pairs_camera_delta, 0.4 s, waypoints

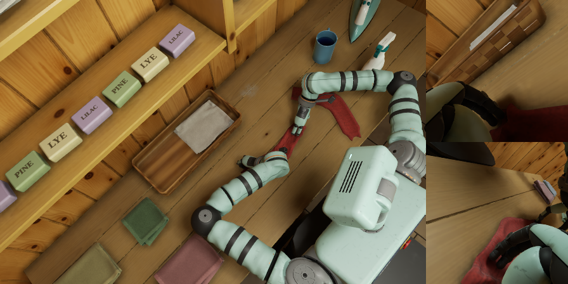R 338 -54 1292, 11 40 91, -52 81 -29, 34, tips 13 16 104, 18 63 105, 3 61 105. L 142 96 1252, 12 39 91, 89 36 -27, 33, tips 13 -17 104, 17 -62 105, 3 -63 105. Base. Camera 2059, -12 -39 -91

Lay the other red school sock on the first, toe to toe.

R: position x=-2 y=-6 z=-15 grip=+9 thumb thumb_x=+0 thumb_y=-5 thumb_z=+0 index index_x=+0 index_y=+4 index_z=+0 middle middle_x=+0 middle_y=+7 middle_z=+0 | L: position x=-2 y=-7 z=-15 grip=+9 thumb thumb_x=+0 thumb_y=+5 thumb_z=+0 index index_x=+0 index_y=-6 index_z=+0 middle middle_x=+0 middle_y=-4 middle_z=+0 | base forward=+0 left=+0 turn_left=+0.0
